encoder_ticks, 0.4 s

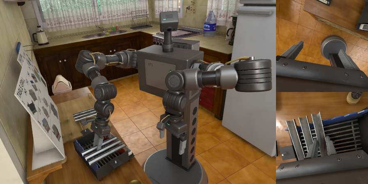R joints 106 2 -117 93 -66 -6 8, 587 -53 117, 36 -5 -93, -13 -99 0, 24. L joints 122 45 -112 132 -73 14 -18, 421 279 204, 5 -4 -100, -23 -97 3, 110. Torso joints 683. Base. Camera 954 646 785, -62 -64 -45, -68 73 -8
3257,2070,719,3104,1295,1980,2138,24,3436,2564,771,3550,1213,2212,1845,110,683,0,0,2048

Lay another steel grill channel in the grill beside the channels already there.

3259,2070,720,3106,1294,1979,2143,38,3436,2564,771,3549,1213,2212,1844,110,683,0,0,2048
